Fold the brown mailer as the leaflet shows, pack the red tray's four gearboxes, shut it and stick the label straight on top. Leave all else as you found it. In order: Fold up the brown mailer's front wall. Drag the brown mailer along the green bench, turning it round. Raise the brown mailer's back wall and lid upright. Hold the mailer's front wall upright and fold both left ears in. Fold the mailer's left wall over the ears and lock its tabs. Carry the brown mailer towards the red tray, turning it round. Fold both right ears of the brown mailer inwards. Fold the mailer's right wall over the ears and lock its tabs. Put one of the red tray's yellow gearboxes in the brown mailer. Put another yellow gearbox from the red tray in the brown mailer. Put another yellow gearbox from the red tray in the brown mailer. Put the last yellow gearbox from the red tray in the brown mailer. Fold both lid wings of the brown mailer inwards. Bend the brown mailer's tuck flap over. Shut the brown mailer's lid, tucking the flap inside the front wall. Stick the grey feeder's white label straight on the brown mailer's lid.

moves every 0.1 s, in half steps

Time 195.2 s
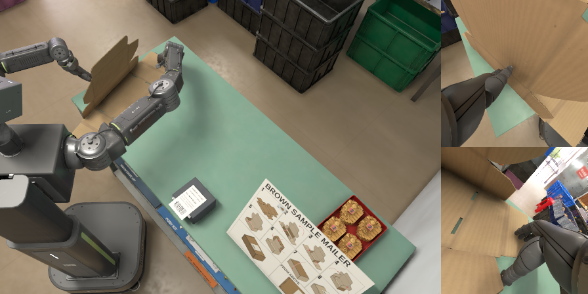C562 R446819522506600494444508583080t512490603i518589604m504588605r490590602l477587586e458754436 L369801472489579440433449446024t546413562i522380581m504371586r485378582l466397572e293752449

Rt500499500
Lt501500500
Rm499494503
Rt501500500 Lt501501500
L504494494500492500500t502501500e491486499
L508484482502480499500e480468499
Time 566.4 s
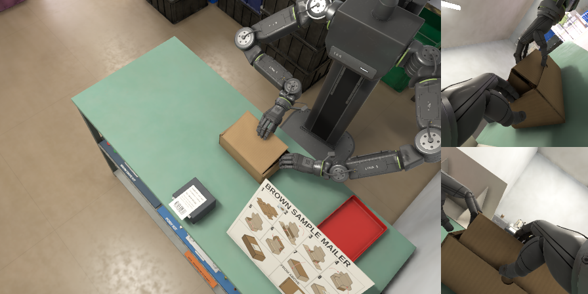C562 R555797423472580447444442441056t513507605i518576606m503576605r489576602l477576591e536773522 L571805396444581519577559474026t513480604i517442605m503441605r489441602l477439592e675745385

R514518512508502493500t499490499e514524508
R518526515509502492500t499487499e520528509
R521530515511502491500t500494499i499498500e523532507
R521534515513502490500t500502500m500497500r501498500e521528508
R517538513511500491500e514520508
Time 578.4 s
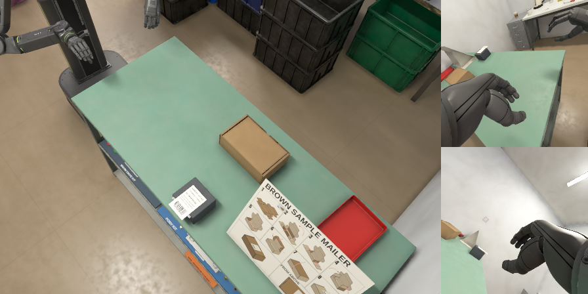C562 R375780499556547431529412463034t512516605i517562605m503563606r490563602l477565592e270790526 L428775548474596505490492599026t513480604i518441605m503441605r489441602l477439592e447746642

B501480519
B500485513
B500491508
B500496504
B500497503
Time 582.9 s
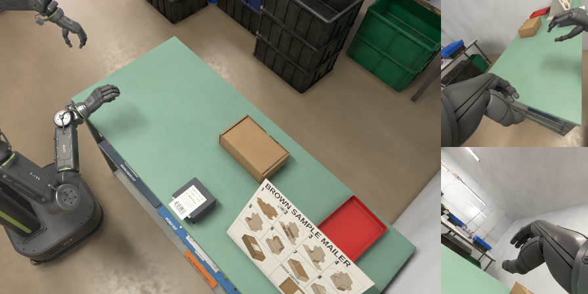C562 R406780456571547552538412528034t512516605i517562605m503563606r490563602l477565592e374790352 L360775511493596474400492495026t513480604i518441605m503441605r489441602l477439592e267746534

B499470528
B499475524
B499479519
B499484514
B499490509
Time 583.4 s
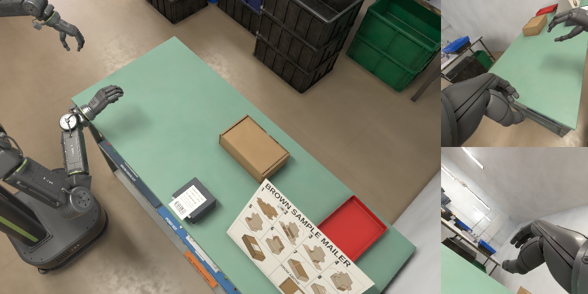C562 R408780456567547557536412530034t512516605i517562605m503563606r490563602l477565592e385790349 L359775508495596474401492488026t513480604i518441605m503441605r489441602l477439592e264746523

B500495504
B499496501
B497492500
B493484500
B490475500
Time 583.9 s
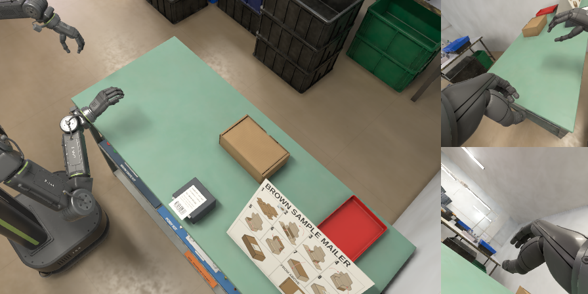C562 R409780452567547557535412531034t512516605i517562605m503563606r490563602l477565592e387790346 L359775504496596473401492487026t513480604i518441605m503441605r489441602l477439592e265746518

B487467500
B484460500
B481454500
B479448500
B477443500
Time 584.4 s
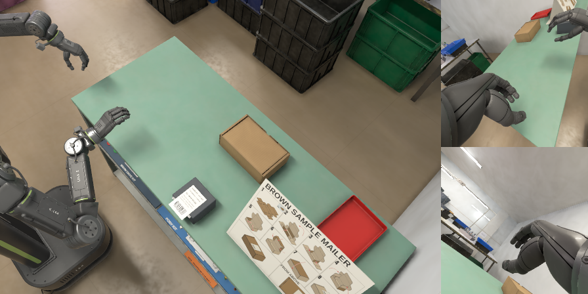C562 R418780428567547557536412531034t512516605i517562605m503563606r490563602l477565592e395790324 L368775480496596474401492487026t513480604i518441605m503441605r489441602l477439592e273746497

B476439500
B474436500
B473433500
B472431501
B473431501
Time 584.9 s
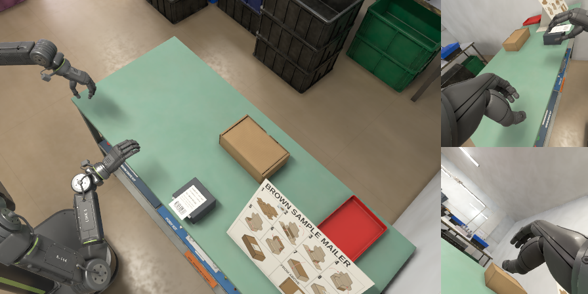C562 R431780394567547558536412530034t512516605i517562605m503563606r490563602l477565592e408790290 L381775445496596474401492487026t513480604i518441605m503441605r489441602l477439592e285746463

B473432500
B473433500
B474436500
B475440500
B477444500
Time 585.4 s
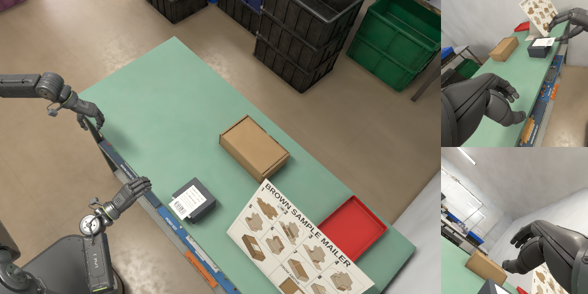C562 R444780360567547558536412530034t512516605i517562605m503563606r490563602l477565592e421790256 L394775411495596474401492487026t513480604i518441605m503441605r489441602l477439592e298746429

B479449500
B482455500
B485461500
B488468500
B491477500
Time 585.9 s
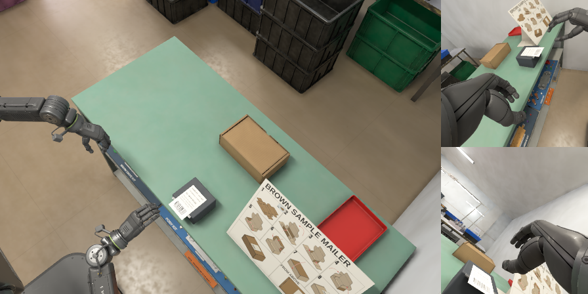C562 R452780339567547558536412530034t512516605i517562605m503563606r490563602l477565592e429790234 L402775390495596474401492487026t513480604i518441605m503441605r489441602l477439592e307746406

B494485500
B497493500
hold
hold
hold
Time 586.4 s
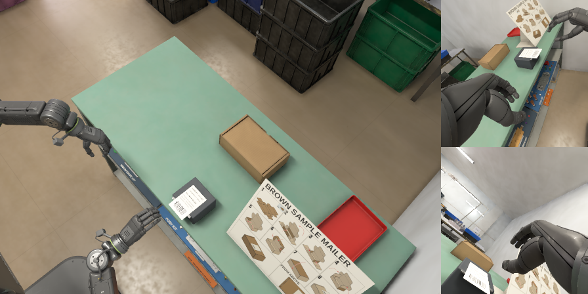C562 R453780337567547558536412531034t512516605i517562605m503563606r490563602l477565592e431790230 L402775388495596474401492487026t513480604i518441605m503441605r489441602l477439592e308746402

hold
hold
R510526502t501503500i500499500m500498500r500496500l500496500
R520554509t501511498i500495499m500497499
R530578514t500503500i500498500m500497500r500498500l500498500
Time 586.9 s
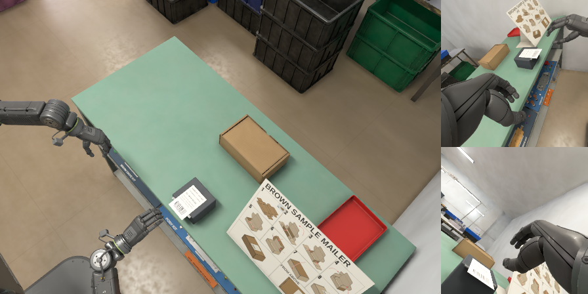C562 R454784337567547558535412530028t513520605i517561605m503561605r490560602l477562592e430791230 L402775388495596474401492487026t513480604i518441605m503441605r489441602l477439592e308746402

R531582516500498500500t501508498i500496499m500497499r500499500l500499500
R530582514t500497500i500500501m500498500e495508512
R529576513m500499500
R521552506
R510526502
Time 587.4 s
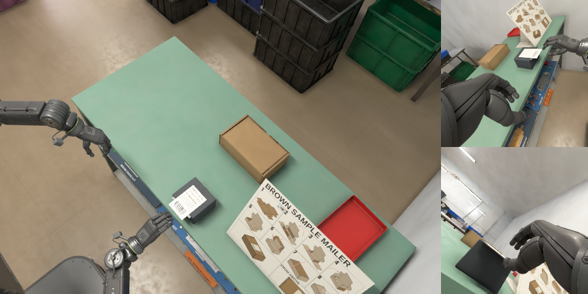C562 R461801341567546558535411531026t513520604i517559606m503558605r490559602l477561592e428793232 L403775388495596474401492487026t513480604i518441605m503441605r489441602l477439592e308746402

hold
hold
hold
R510506509t500502500i500497499m500497500r500497500l500497500
R523512518i500496499m500499500
R532516526t500507499i500494499m500498500
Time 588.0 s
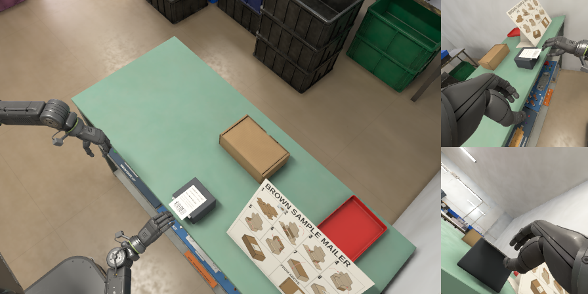C562 R463803342567547558535412531023t513521604i517557605m503557605r490557602l477559592e428793234 L402775388495596474401492487026t513480604i518441605m503441605r489441602l477439592e308746402

R533512527t500500501i500501500m500500501
R533506530t500505499i500498499m500498499
R530502527t500499501i500501501m500499500
R521500519
hold
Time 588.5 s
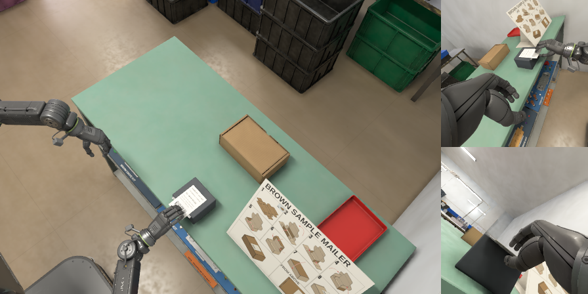C562 R469805348567547558535412531018t513525604i517555605m503556605r490556602l477558592e429794240 L402775388495596474401492487026t513480604i518441605m503441605r489441602l477439592e308746402

R503498500t500499500
Rt500503500i500495500m500497500r499497500l500498500
Rt500506500i500493500m500495500r499495500l500495500
Ri500493500m500495500r500495500
Rt500505500i500492499m500495500r500495500l500495500
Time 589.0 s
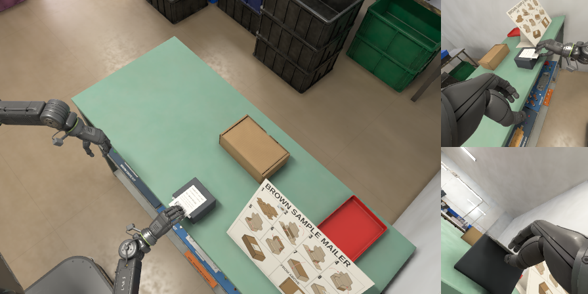C562 R470805349567547558535412531010t513528605i517549606m503551605r489552602l477554592e429794241 L402775388495596474401492487026t513480604i518441605m503441605r489441602l477439592e308746402

Rt500505500i500492499m500495500r500495500l500495500
Rt500505500m500495500r500495500l500495500
Rt500505500i500499500m500494500r500494500l500495500
Rt500502499i500497499m500498499r500493500l500494500
Rt501508497i500493498r500493500l500492500
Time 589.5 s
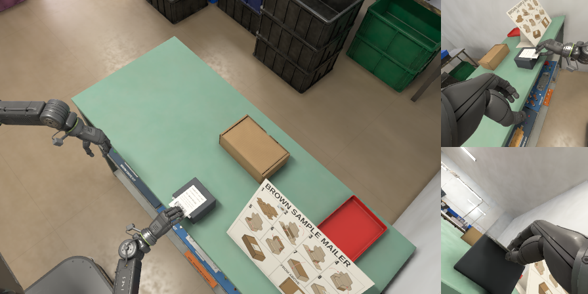C562 R470804348567547558535412531001t513532605i518546606m503546606r489544603l477547592e429794241 L402775388495596474401492487026t513480604i518441605m503441605r489441602l477439592e308746402

Rt501515494i499489496m500497498r501497499
Rt502519492i499487495m500496498r501495498
Rt502517493l500499500
Rm501496498l500499500
hold
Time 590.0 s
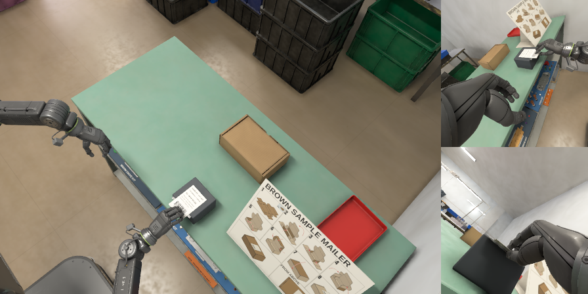C562 R470804348567546558535411531000t513534604i519544606m504545605r489543603l477540592e429794241 L402775388495596474401492487026t513480604i518441605m503441605r489441602l477439592e308746402

Rr501494497
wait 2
R497498497
R493492495
R492486494
R490482491
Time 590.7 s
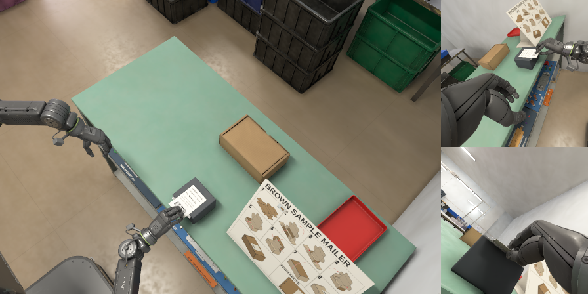C562 R470803348567547558535412531000t513534604i519544606m504544604r488542603l477540592e429793240 L403775388495596474401492487026t513480604i518441605m503441605r489441602l477439592e308746402

R485472489
R484464487i497488494
R487460487e511490488
R490460488i499489495r501499500e514488488
R490452488
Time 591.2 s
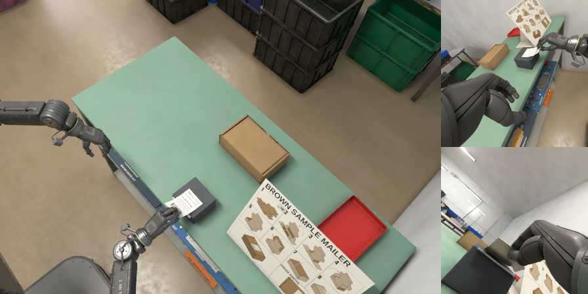C562 R467796346567547558535412531000t511536604i515543605m504544605r490537601l477540592e431792237 L402775388495596474401492487026t513480604i518441605m503441605r489441602l477439592e308746402

R490442491
R491434492
R492436494
R495456497
R497478497
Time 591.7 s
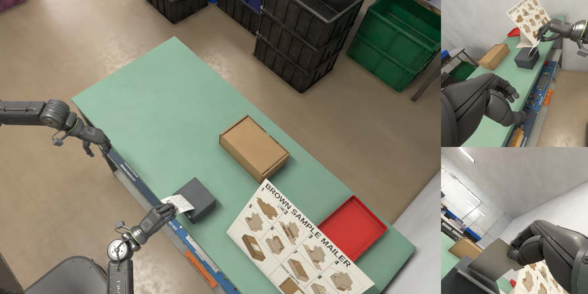C562 R465784345566547558535412531000t512536604i518543605m504545605r490538601l477540592e434789236 L402775388495596474401492487026t513480604i518441605m503441605r489441602l477439592e308746402

hold
hold
hold
R494472508505502496500e497494515 Le502492499
R484446521508504491500e497496531
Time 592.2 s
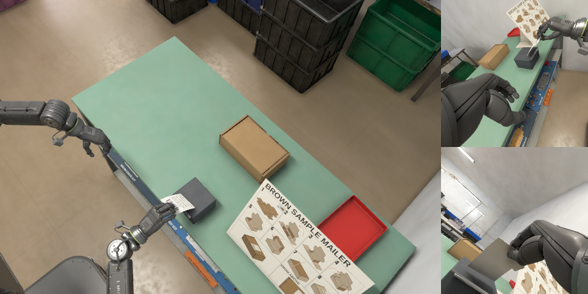C562 R465783345567546558535411530000t512536604i518543605m504545605r490538601l477540592e434789236 L403775388495596474401492487026t513480604i518441605m503441605r489441602l477439592e308746402

R472436539511504485500
R464448553513504484500
R458464566513504484500
R454474572511504485500t503514494i499488495
R452482574511506485500e472516591
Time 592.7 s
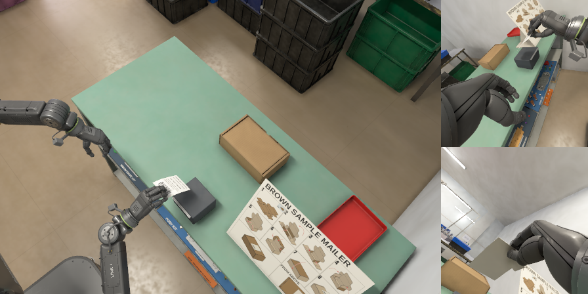C562 R458772357573534559526406521000t513536604i518543605m504545605r490538601l477540592e430792251 L402775388495596474401492487026t513480604i518441605m503441605r489441602l477439592e308745402

R454484570513504487500
R467488548509502490500
hold
R495496504502500499500
hold
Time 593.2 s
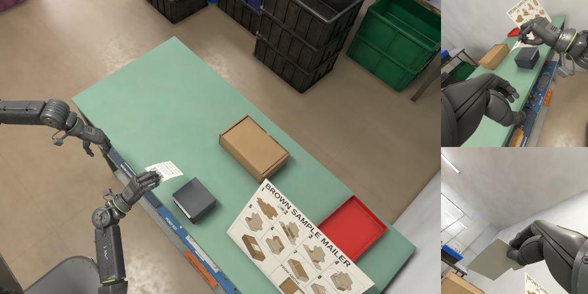C562 R452770367577525559520403516000t513535604i520542605m504545605r490538601l477540592e426794262 L402775388496596474401492487026t513480604i518441605m503441605r489441602l477439592e308745402

hold
hold
hold
R500500497
R502500496
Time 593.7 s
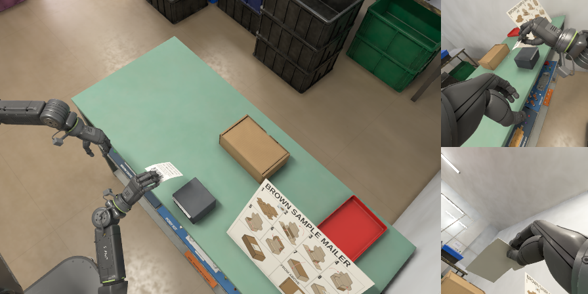C562 R452770367576526559520403516000t513535604i520542605m504545605r490538601l477540592e426794262 L402775388495596474401492487026t513480604i518441605m503441605r489441602l477439592e308745402

hold
hold
hold
Rt503514495i497488495m500495498
B502504500
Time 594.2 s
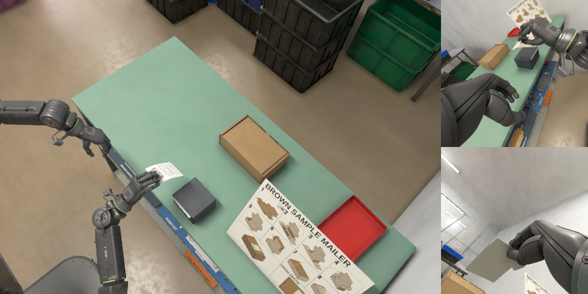C562 R453770366576526559520403516000t514535604i521542605m504545605r490538601l477540592e426793262 L402775388495596474401492487026t513480604i518441605m503441605r489441602l477439592e308745402

B505511500
Rt503515494i494489495m500494497 B508519500
B511526501
B514534501
Ri500490496m500496498 B517541501
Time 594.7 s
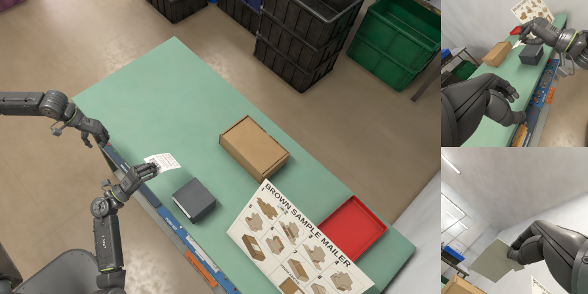C562 R449770377576526559521403515000t512535604i515542605m504544605r490538601l477540592e422793273 L399775399495596474401492487026t513480604i518441605m503441605r489441602l477439592e304745413

B520547500
B523552501
B525558501
B526562501
B527565501
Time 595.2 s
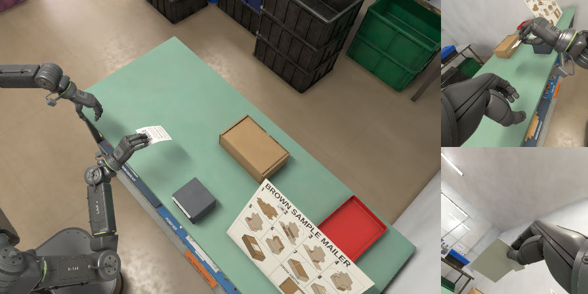C562 R439770406576526559520403516000t513535604i515543605m504544605r490538601l477540592e412793302 L388775428495596474401492487026t513480604i518441605m503441605r489441602l477439592e294745441

B528566501
B529568501
B529568501
B529568501
B528566501
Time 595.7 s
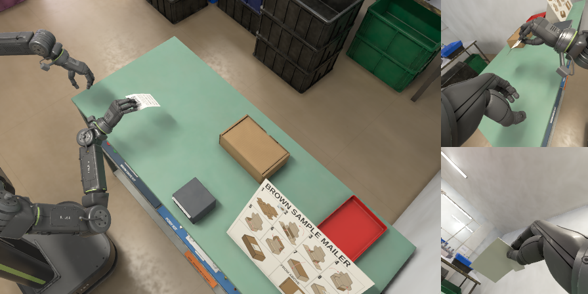C562 R425770443576526560520403516000t513535604i515543605m504544605r490538601l477540592e400793338 L375775464496596474401492486026t513480604i518441605m503441605r489441602l477439592e280745477

B527563501
B526560501
B524555501
Rt504515494i501489495 B521550501
B519544501
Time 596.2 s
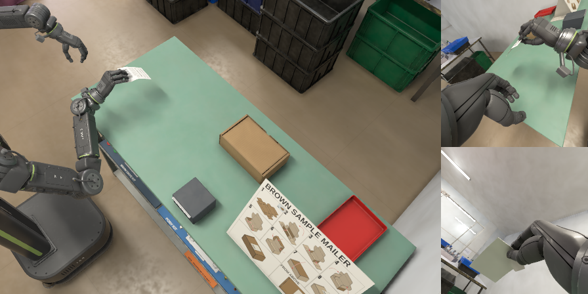C562 R414770474576526560520403516000t513535604i515543605m504544605r490538601l477540592e389794369 L363775495496596474401492486026t513480604i518441605m503441605r489441602l477439592e269745508

B516538500
B513531500
B510523500
B507515500
B503507500
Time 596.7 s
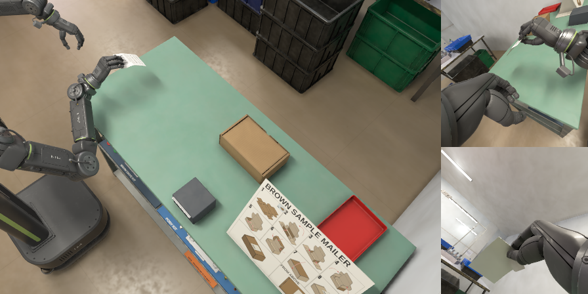C562 R408770489576526560520403516000t513535604i515543605m504544605r490538601l477540592e383794384 L358775510496596474401492486026t513480604i518441605m503441605r489441602l477439592e263745523

B500503499
B500504496
B501509492
B501514487
B501519483
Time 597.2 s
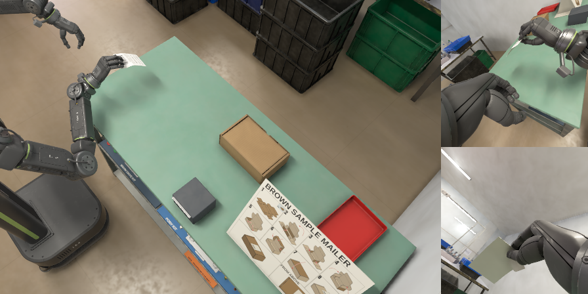C562 R408770489577526558521403515000t513535604i515543605m504544605r490538601l477540592e381793385 L358775511495596474401492488026t513480604i518441605m503441605r489441602l477439592e264745526

B502523479
Rt503514494i501487495 B502527476
B503531472
B503535469
B504539465
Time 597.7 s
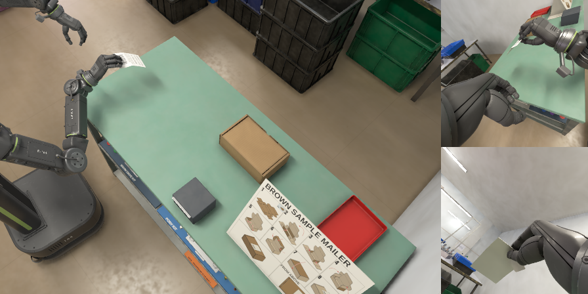C562 R407770490582526551522403513000t512535604i514543605m504544604r490538601l477540592e370793389 L360775516493596475400492497026t513480604i518441605m503441605r489441602l477439592e267745540

B504543462
B505547458
Rm499498499 B505550455
B505553453
B506556450
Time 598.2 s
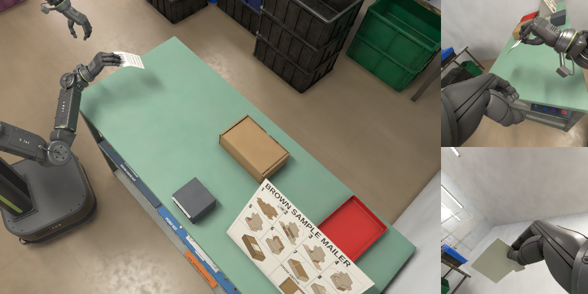C562 R406770492589526538524403510000t512535604i514543605m503544605r490538601l477540592e354793397 L363775525489596476401492512026t513480604i518441605m503441605r489441602l477439592e275745562

B507559447
Rt503515494i502487494m500499499 B507561445
B507563443
B507566441
Ri499491497m501497499 B508568439
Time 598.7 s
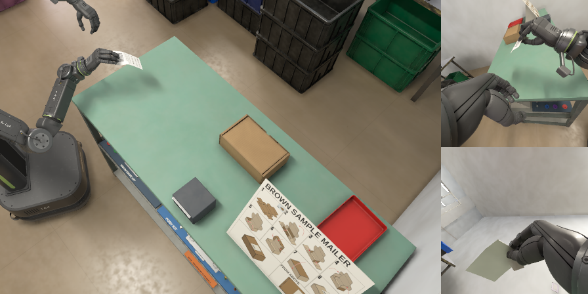C562 R405770494595526520525403505000t513535604i519541605m502546605r490538601l477540592e335793412 L369775535484596479406492532026t513480604i518441605m503441605r489441602l477439592e290745589

B508569438
B509570437
Rt501513494m500495497 B509572436
B509572435
B509573434
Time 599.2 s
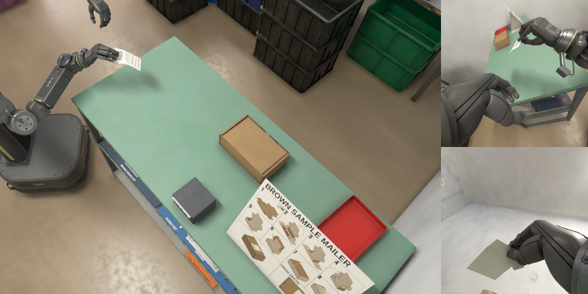C562 R404770497597526497526403499000t513535604i519542606m503545605r490538601l477540592e317793433 L378775545480596483415492553026t513480604i518441605m503441605r489441602l477439592e314745616

B509573434
Rm501497499 B509573434
B508572435
B508572435
Rt502514495m500495498 B509572436
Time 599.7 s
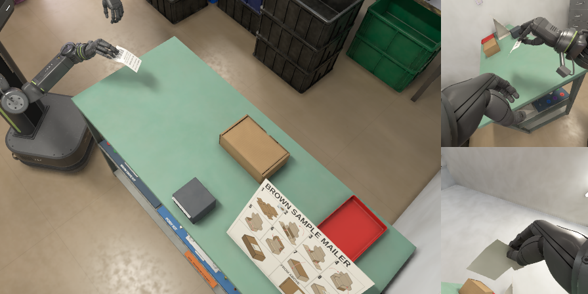C562 R403770499593526475525403493000t513535604i519542606m503546605r490538601l477540592e304793458 L390775553476596488430492571026t513480604i518441605m503441605r489441602l477439592e344745636

B509571437
Rt502515495i497490496m500494498 B508569438
B508567439
B508565441
Rt502515494i499488495m501496498 B507563443
